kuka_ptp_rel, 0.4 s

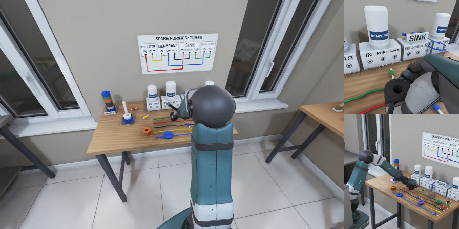R joints 23 20 115 -5 52, 628 -203 83, 53 29 -80, 47 -88 0, 43, tips 15 16 124, 21 73 125, 4 74 125. Torso joints 492. Base. Camera 16 133 636, 70 -36 -62, -46 -89 0

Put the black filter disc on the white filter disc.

PTP_REL {A1 -6.82, A2 -0.31, A3 -7.71, A4 8.09, A5 -0.08}
GRIP(28.3)
